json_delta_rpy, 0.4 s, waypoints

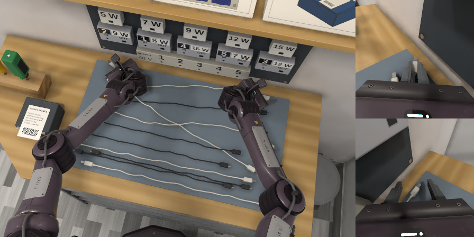R 737 -272 61, 51 -64 -57, -78 -63 0, 62. L 744 301 26, 52 63 -57, 77 -64 0, 13. Base. Camera 149 -68 1202, 35 7 -93, 21 -98 0

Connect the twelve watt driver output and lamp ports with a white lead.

{"right": {"position": {"x": -1.1, "y": 0.0, "z": 0.9}}, "left": {"position": {"x": -16.2, "y": -12.6, "z": 15.2}, "rotation": {"roll": 0.0, "pitch": 0.1, "yaw": 0.0}, "grip": 0.00}, "base": {"forward": 0.0, "left": 0.2, "turn_left": 0.0}}
